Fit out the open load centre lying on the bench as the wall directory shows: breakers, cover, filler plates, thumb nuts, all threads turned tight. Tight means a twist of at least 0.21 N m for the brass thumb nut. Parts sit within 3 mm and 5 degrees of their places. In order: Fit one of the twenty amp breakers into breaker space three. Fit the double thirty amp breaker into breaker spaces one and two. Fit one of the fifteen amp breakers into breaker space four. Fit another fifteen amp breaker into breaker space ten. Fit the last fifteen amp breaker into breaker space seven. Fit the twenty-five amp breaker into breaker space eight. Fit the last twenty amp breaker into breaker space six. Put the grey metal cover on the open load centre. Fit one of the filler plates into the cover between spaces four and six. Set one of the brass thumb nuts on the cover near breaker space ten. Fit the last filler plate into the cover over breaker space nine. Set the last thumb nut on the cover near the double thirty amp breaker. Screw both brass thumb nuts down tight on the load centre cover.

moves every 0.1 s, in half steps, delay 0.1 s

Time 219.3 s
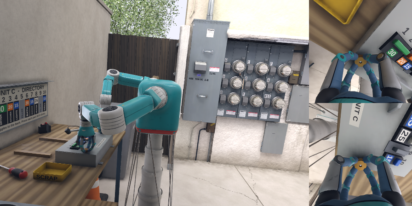C510 R429610568500600500427500569021t500483621i517500621m500518621r483500621e424522633 L420608494500600500407500537021t500517621i517500622m500483621r483500622e464550436

R503496503497612501500e502490494 L501494503500612500500
R503494503497612501500 L502494501502612501500
R503494503497610501500 L502494501502610501500
R503494503497610501500e502490494 L501494503502610501500
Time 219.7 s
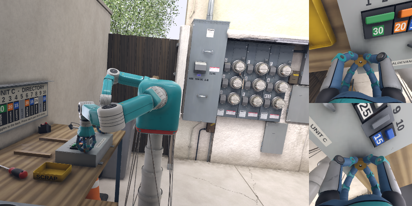C510 R429610568500600500502500600021t500483621i517500621m500517621r483500621e425520632 L420608494500600500465500594021t500517621i517500622m500483621r483500622e463548436

R503494503497612501500 L504494501502612501500
R503494503497612501500 L504494501502612501500
R504494501497612501500e504484495 L504494501500612500500
R504494501497612501500 L504494501500612500500
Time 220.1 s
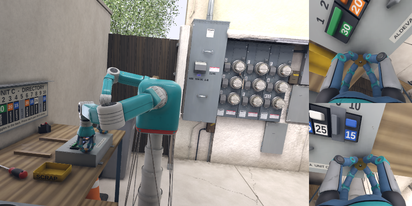C510 R429610568500600500568500573021t500483621i517500621m500517621r482500621e425519631 L420608494500600500536500593021t500517621i517500622m500483621r483500622e463547436

R504494501497610501500 L504494501502612501500
R504494501497610501500e505482493 L504494501502612501500
R504494500497612501500 L504494501500610500500
R504494500497612501500 L504494501500610500500
